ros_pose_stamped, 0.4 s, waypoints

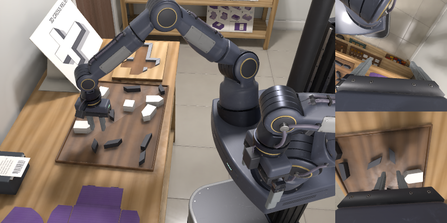R 575 -214 74, -1 0 -100, 92 -38 -1, 29. L 230 280 296, 0 0 -100, 0 100 0, 110. Base. Camera 534 646 930, -18 -70 -69, -97 26 -1
right_pose: {position: {x: 0.5745, y: -0.2139, z: 0.0738}, orientation: {x: -0.832, y: -0.555, z: 0.002, w: 0.003}}
right_gripper: {position: 0.0292}
left_pose: {position: {x: 0.2304, y: 0.2797, z: 0.2959}, orientation: {x: 0.000, y: -1.000, z: -0.001, w: 0.001}}
left_gripper: {position: 0.1100}
base: {forward: 0.0000, left: 0.0000, turn_left: 0.000}

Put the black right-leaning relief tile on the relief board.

right_pose: {position: {x: 0.5977, y: -0.1758, z: 0.0621}, orientation: {x: -0.832, y: -0.555, z: -0.001, w: 0.003}}
left_pose: {position: {x: 0.2304, y: 0.2796, z: 0.2959}, orientation: {x: 0.000, y: -1.000, z: -0.001, w: 0.001}}
base: {forward: 0.0001, left: -0.0003, turn_left: 0.000}
